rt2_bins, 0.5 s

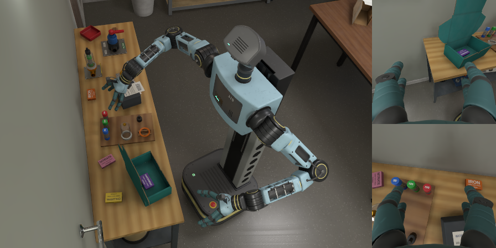R 512 -415 163, 61 -12 -78, -15 -99 4, 112, tips 19 -66 131, 19 66 131, -19 66 131, -19 -66 131. L 407 305 162, 77 -45 -45, -50 -87 0, 112, tips 19 66 131, 19 -66 131, -19 -66 131, -19 66 131. Base. Camera 768 670 1470, -32 -48 -82, -86 50 5

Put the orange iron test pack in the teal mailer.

0 131 37 100 130 125 115 0 128 128 128 128 128 128 128 128 128 128 128 128 128 128 128 128 128 128 0 128 128 128 128 128 128 128 128 128 128 128 128 128 128 128
